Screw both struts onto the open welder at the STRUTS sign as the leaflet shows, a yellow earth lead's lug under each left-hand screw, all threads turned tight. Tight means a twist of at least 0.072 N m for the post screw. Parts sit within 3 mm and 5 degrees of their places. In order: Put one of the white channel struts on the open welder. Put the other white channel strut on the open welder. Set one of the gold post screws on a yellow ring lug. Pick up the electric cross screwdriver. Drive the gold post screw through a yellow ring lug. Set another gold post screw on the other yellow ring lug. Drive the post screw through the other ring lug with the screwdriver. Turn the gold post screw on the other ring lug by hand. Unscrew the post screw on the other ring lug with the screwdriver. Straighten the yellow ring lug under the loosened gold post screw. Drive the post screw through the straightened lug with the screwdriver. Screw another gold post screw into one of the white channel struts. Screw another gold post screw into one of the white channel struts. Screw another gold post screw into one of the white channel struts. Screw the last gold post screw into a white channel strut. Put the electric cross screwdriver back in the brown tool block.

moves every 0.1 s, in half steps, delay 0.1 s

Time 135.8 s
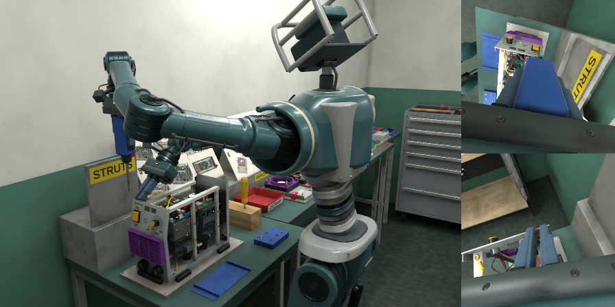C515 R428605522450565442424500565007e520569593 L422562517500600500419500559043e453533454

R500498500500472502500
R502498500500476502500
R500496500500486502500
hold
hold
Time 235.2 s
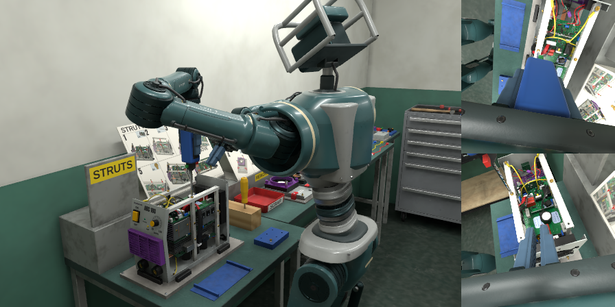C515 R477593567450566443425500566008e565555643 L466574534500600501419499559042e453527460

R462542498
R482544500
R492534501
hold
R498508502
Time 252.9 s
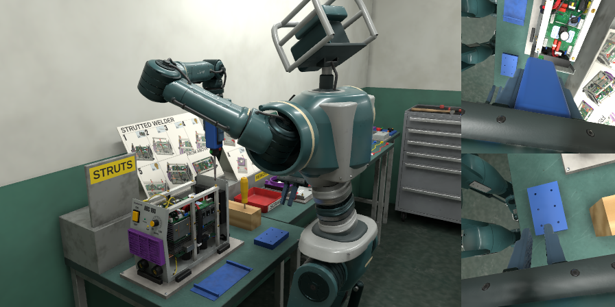C515 R545637584467582454419501558019e625561641 L483570557500600501419499559042e455517487

L502514502
L502510500
L500510498
L500510500
L500510500
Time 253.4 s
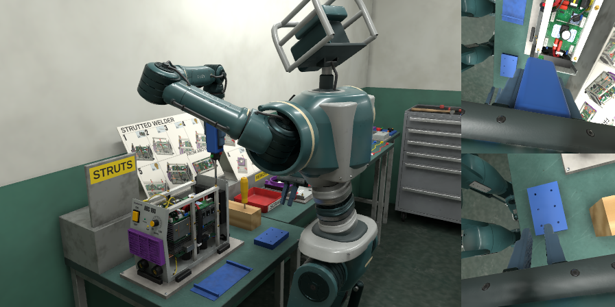C515 R545637584467582454419501558019e625561641 L483573558500600501420500559042e454518488

L500514500
L500516500
L498518502
L498520502
hold
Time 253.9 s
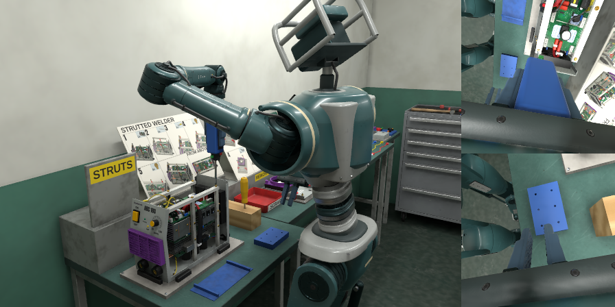C515 R546637584467582454419500558019e625561641 L483573558500600501420499559042e454518488

L500522500
L500524500
L498524500
hold
hold
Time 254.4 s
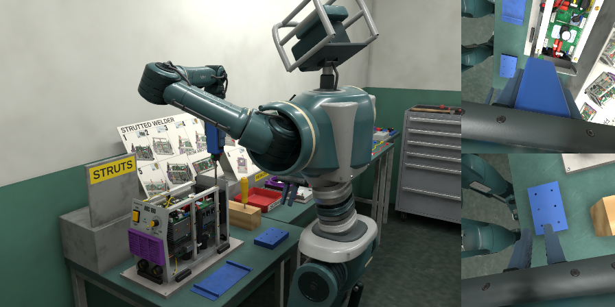C515 R546637584467582454419500558019e625561641 L484574558499600501420499559042e454518488

hold
hold
hold
hold
hold
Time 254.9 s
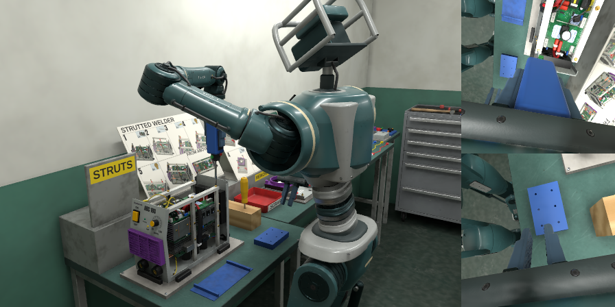C515 R546637584467582454419500558019e625561641 L483574558500600501419499559042e454519488

hold
hold
hold
hold
hold
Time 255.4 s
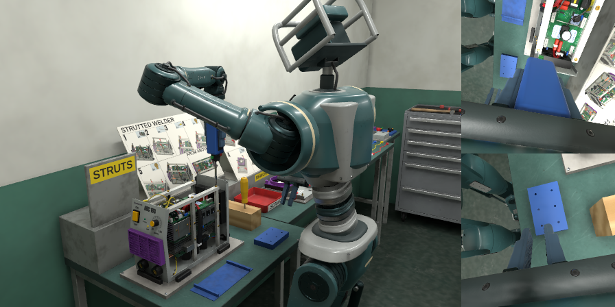C515 R546637584467582454419500558019e625561641 L483574558500600501420499559042e454519488

hold
hold
hold
hold
hold
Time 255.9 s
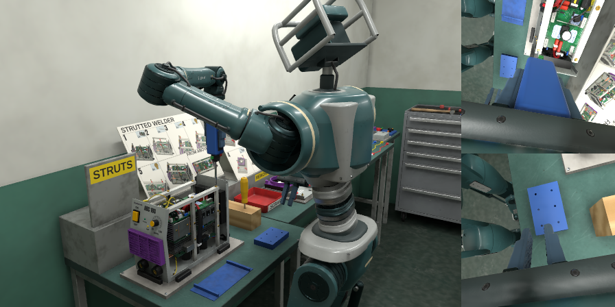C515 R546637584467582454419500558019e625561641 L483574558500600501420499559042e454519488

hold
hold
hold
hold
hold
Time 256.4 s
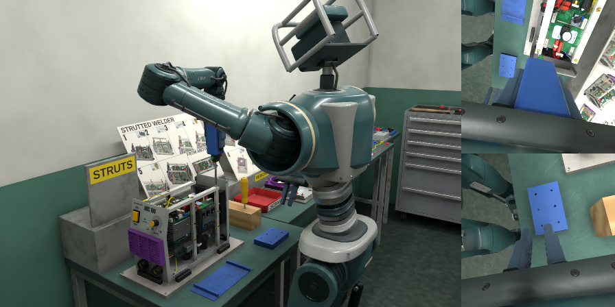C515 R546637584467582454419500558019e625561641 L483575558500600501418499557042e454519488

L500512502500498500500
L500508502500490500500
L500500500
L498488500
L500472500
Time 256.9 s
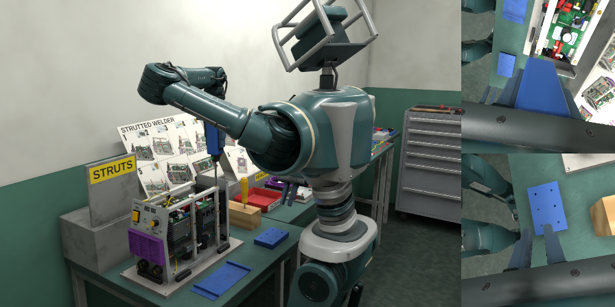C515 R545637584467582454419501558019e625561641 L483575558500600501416499554042e454518488

L500454502500496500500
L503446508500490500500
L504446518500482500500
L505454526500474500500e520470518
L505464532500466500500e522470522
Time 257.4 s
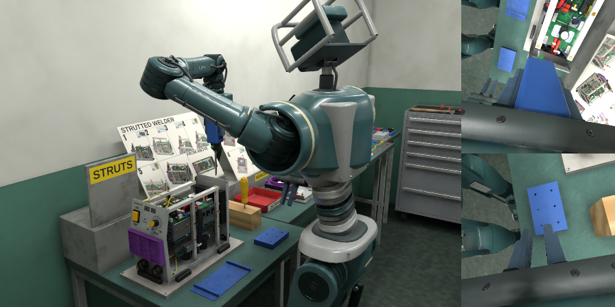C515 R545637584467582454419501558019e625561641 L484564559500600501412499548042e456514489

L506474536502462500500e521476526
L506482538502460500500e517482528
L506488538502460500500e517484530
L506492540500460498500e519486532
L506496542500460498500
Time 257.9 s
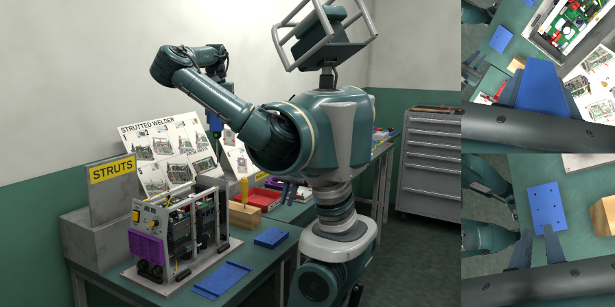C515 R545637584467582454419501558019e625561641 L485558569500600502401499516042e461508496

L506498542502460500500
L506502540502460500500
L506504540502460500500
L506508540502460498500
L506510540502460498500
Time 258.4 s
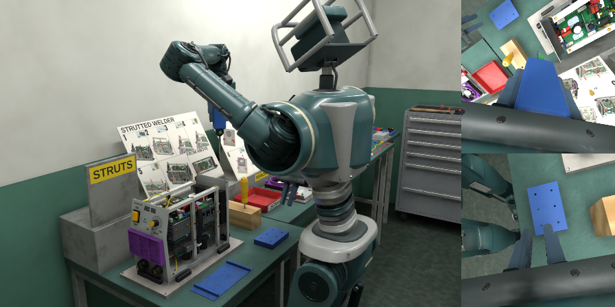C515 R545637584467582454419501558019e625561641 L486558579500600503402501479042e466506505

L506512540500460498500
L506512538500460500500
L506514538500460500500
L508514535502460500500
L506516536502460498500
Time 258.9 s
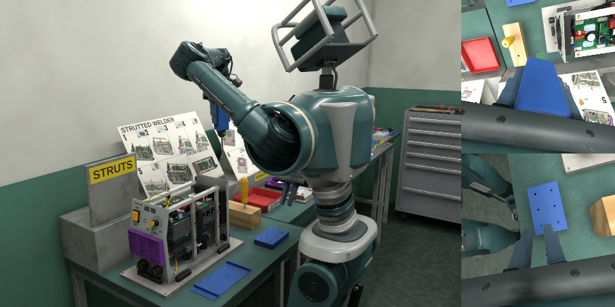C515 R545637584467582454419501558019e625561641 L488562590500600503416502445042e471506515

L506518536500460498500
L505520534500460498500
L505520534500460500500
L505520532500460500500
L505522532500460498500e523506532
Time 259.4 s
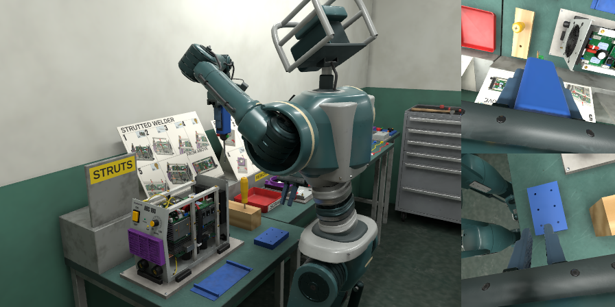C515 R545637584467582454419501558019e625561641 L489567599500600504442503419042e476508523

L505524532500460498500
L505524530500460500500
L505526528498460500500
L505526528500460498500
L503526528500460498500
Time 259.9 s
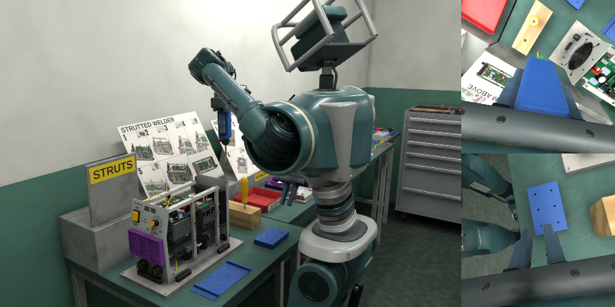C515 R545637584467582454419501558019e625561641 L490573607499600503475503403042e482511531

L503528526500460500500
L504530524498460500500
L504530524498460500500
L504530522498460500500e512530525
L504530520500460500500e504534524
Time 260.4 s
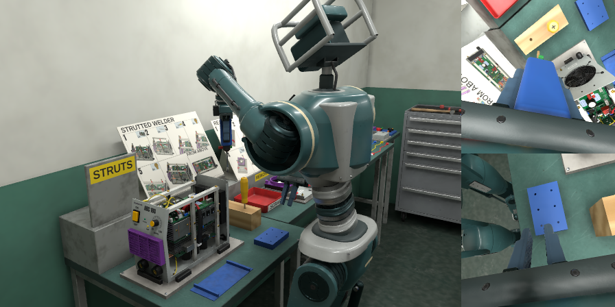C515 R545637584467582454419501558019e625561641 L491582614499600502512502401042e486517538

L502532518500462500500e504534520
L502532518500462498500e504536522
L504534518498460500500e508536517
L504534516498460500500e508534517
L503536514500460500500e506534516
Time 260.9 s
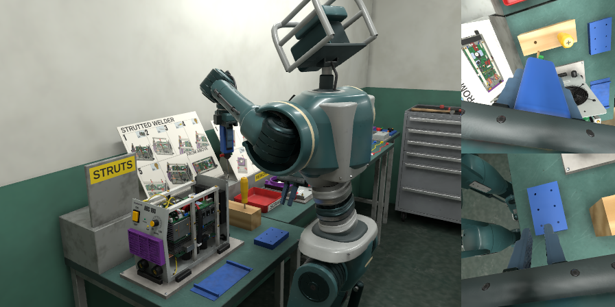C515 R545637584467582454419500558019e625561641 L491590619499600501546501411042e488526544

L501536512500460500500
L501540510500462500500
L501540510500464500500
L503548508500472500500e501540514
L500552504498480500500
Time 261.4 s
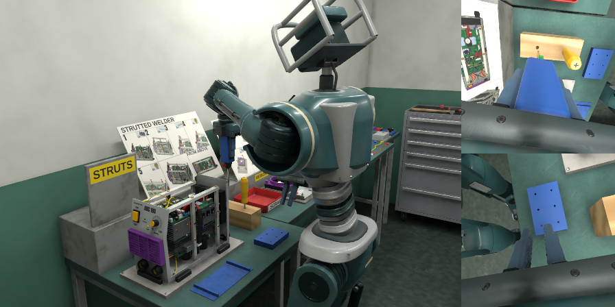C515 R545637584467582454419501558019e625562641 L492601622499600500574501433042e490535548

L500546502500488500500
L500534500
L502516500
hold
hold
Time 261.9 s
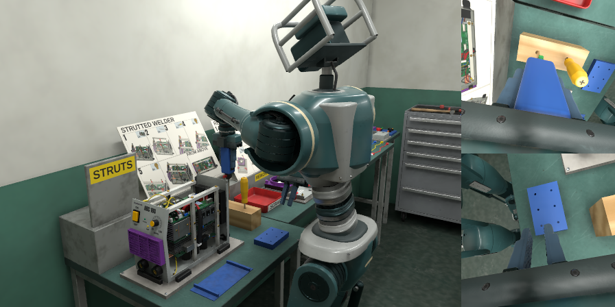C515 R545637584467582454419501558019e625561641 L492612623499600500580501441042e490542549

L495502494
L491506489
L491514491
L493518495
L500530498
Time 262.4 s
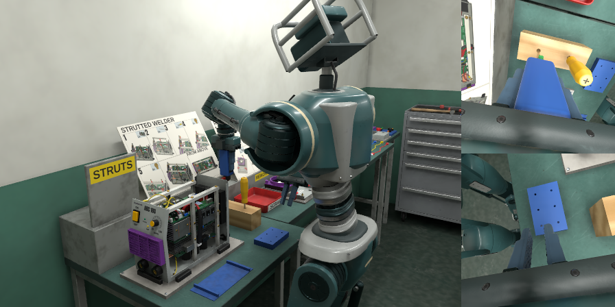C515 R545637584467582454419501558019e625561641 L491614621499600500580501440042e488542548

L500538498
L502548500e496544502
Re502500500 L500554500e500548504
L500550500e504536504
L500538500
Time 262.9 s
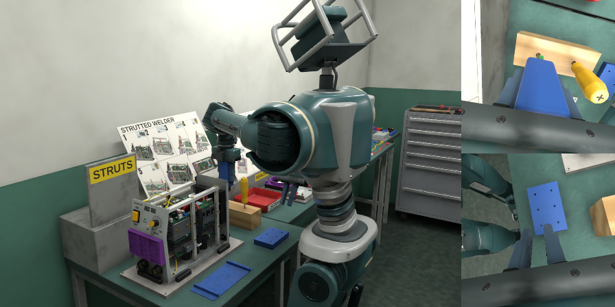C515 R545637584467582454419500558019e625562641 L491626621499600499580500440042e487550549

L500524500
L500514500
L500506500
hold
hold
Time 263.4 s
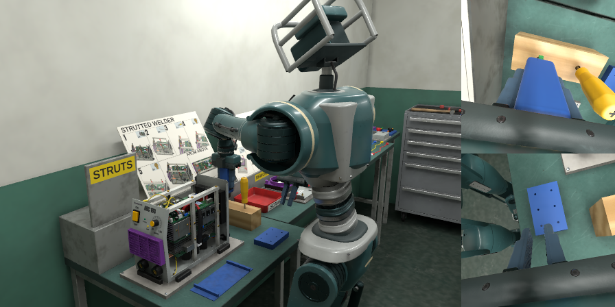C515 R545637584467582454419501558019e625562641 L490632621499600500580501440042e489554549

hold
L500500500500500500524
hold
hold
hold
hold
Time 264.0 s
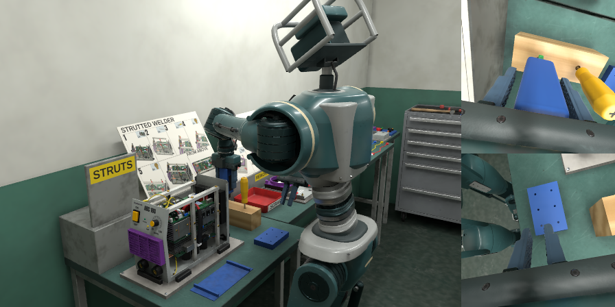C515 R545637584467582454419500558019e625562641 L490632621499600500580501440066e489555549

hold
L500492500
L500480500
L500462500
L500442498
L498424500
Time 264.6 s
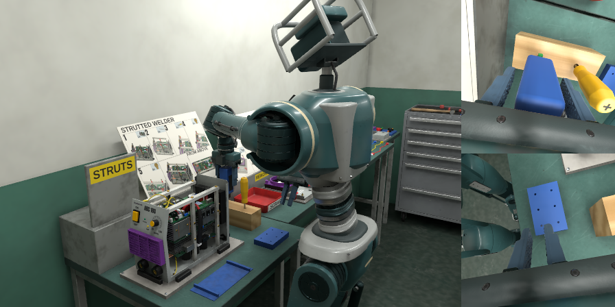C515 R545637584467582453419501558019e625562641 L491628621499600500580501440066e488552549

L500414500
L501416494
L500424482
L502436458
L503442429e440438444
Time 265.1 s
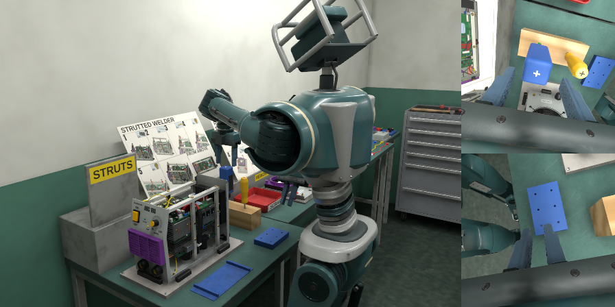C515 R545637584467582453419501558019e625562641 L491607619499600500580501440066e485539546

L503450407
L504460395
L504474399
L505484411
L503492431
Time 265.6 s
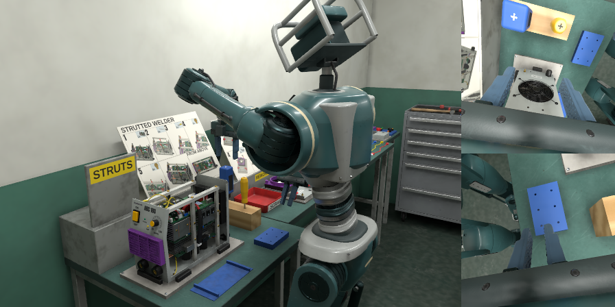C515 R545637584467582453419501558019e625562641 L492595597499600501580501440066e469523527

L501498452
L501502472
hold
L500500498
hold
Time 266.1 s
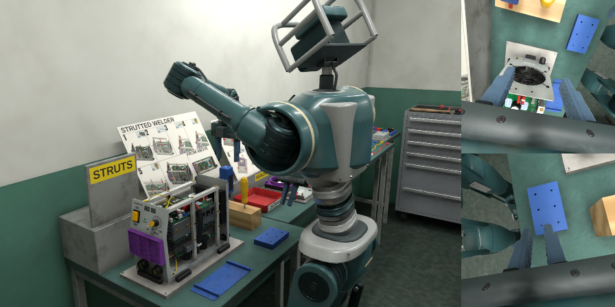C515 R545637584467582454419501558019e625562641 L493594585499600500580501440066e465519519

hold
hold
hold
hold
hold
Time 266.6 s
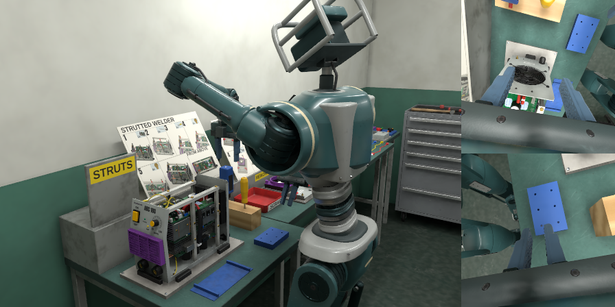C515 R545637584467582454419501558019e625562641 L493594585499600500580501441066e465519519

hold
hold
hold
hold
hold
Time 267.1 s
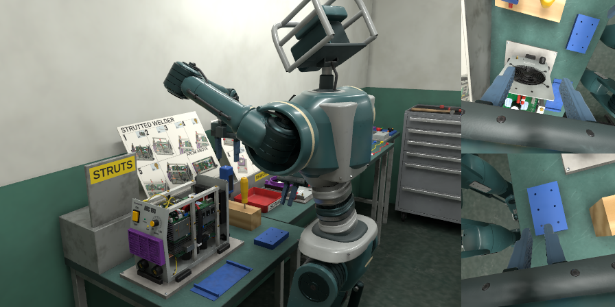C515 R545637584467582454419501558019e625562641 L493594585499600500580501441066e465519519

done
